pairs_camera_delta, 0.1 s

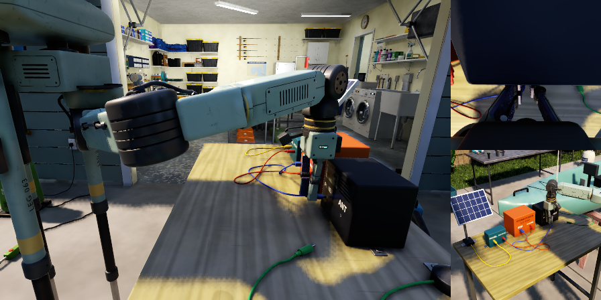R 200 96 577, -1 96 30, -5 30 -95, 11. Base. Camera 1118, 1 -96 -29

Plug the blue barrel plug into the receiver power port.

position x=+7 y=+0 z=+0 rotation rx=-0.1 ry=-0.1 rz=-0.7 grip=-11 | base forward=+0 left=+0 turn_left=+0.0
